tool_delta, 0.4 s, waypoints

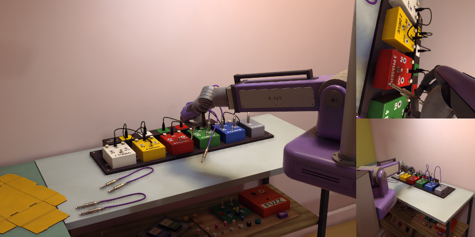R 52 673 1787, 30 74 60, -92 4 40, 0, tips 18 37 105, 19 56 103, 7 32 69, -7 29 64, -17 30 57. Base. Camera 797, -1 34 94, 100 2 0

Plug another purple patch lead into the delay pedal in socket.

R458509505492474503501t502519486i503487492m500500500r500500499l501500500 B500500500
